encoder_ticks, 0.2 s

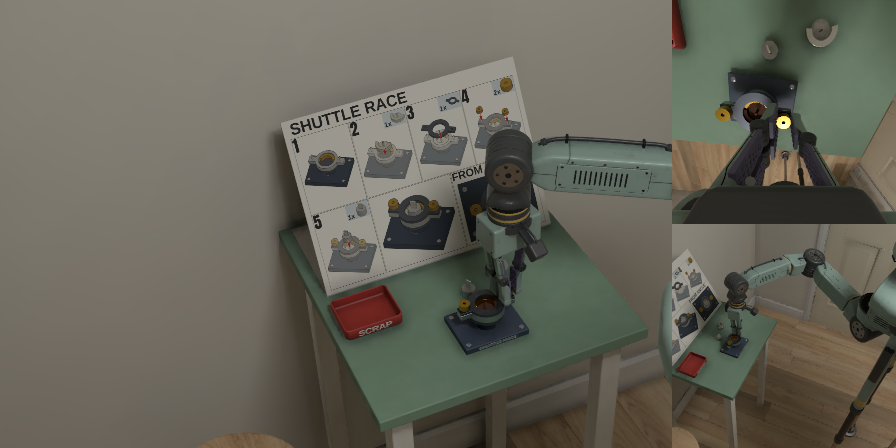R joints 21 98 -84 99 99 -94 54, 675 251 78, 0 0 -100, 41 -91 0, 15. Torso joints 617. Base. Camera -592 478 1304, 77 2 -64, -5 -99 -9
2286,3168,1087,3172,3179,977,2666,15,617,0,0,2048

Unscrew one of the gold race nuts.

2284,3153,1098,3172,3165,965,2356,8,618,0,0,2048
